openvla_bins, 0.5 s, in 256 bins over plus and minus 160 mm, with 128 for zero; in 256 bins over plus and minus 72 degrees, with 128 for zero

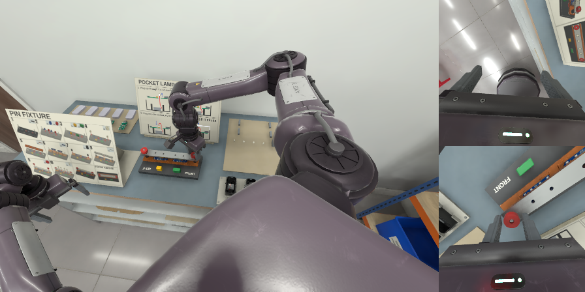R -109 35 714, 0 61 79, -77 -51 39, 38. L -515 201 569, 0 62 79, 65 -60 47, 110. Base. Head -49 52. Camera 679, 0 -62 -79

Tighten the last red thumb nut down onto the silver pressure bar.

128 128 128 128 62 44 87 128 128 128 128 128 128 255 128 128 128 128 128
